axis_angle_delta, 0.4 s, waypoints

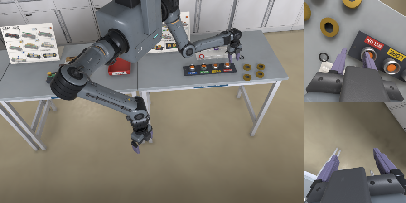R 322 -382 234, 0 0 -100, 0 -100 0, 94. L 373 616 77, 17 0 -99, -57 -82 -9, 46. Base. Camera 764 -785 1265, -42 48 -77, 80 60 -6

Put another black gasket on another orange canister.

right position: 0.0 0.0 0.0; rotation: -0.77 0.62 -0.12 0.1
left position: 2.2 13.0 -2.4; rotation: -0.17 -0.22 0.96 19.6
